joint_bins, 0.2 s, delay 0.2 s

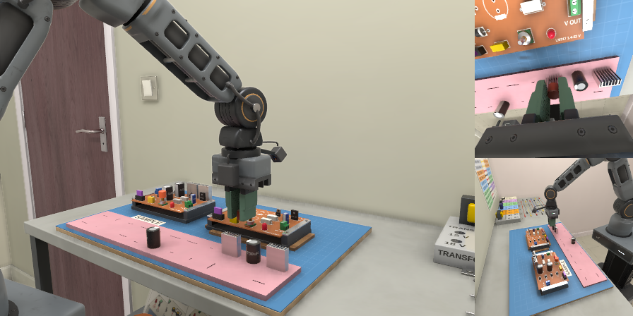R joints 28 24 106 0 51 -18, 447 -209 96, 0 0 -100, -18 -98 0, 16. Torso joints 493. Base. Camera -141 -496 306, 88 44 -17, 44 -90 -1

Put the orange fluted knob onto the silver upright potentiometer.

124 136 116 128 131 132 0 128 128 128 128
